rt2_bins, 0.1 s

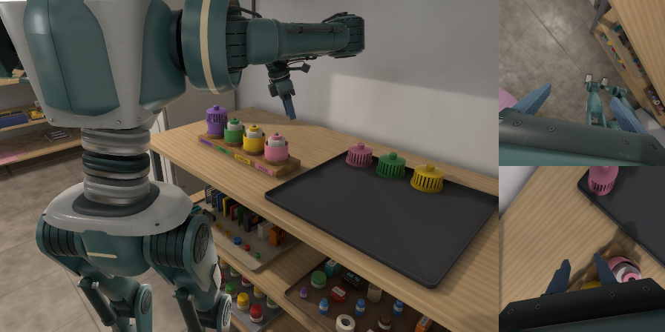R 504 -331 154, 9 -28 -96, -96 -29 0, 44. L 302 284 257, 0 0 -100, 0 -100 0, 110. Base. Camera -576 -379 502, 88 16 -45, 16 -99 -2

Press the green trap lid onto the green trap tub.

0 122 110 126 128 128 128 153 128 128 128 128 128 128 0 128 128 128
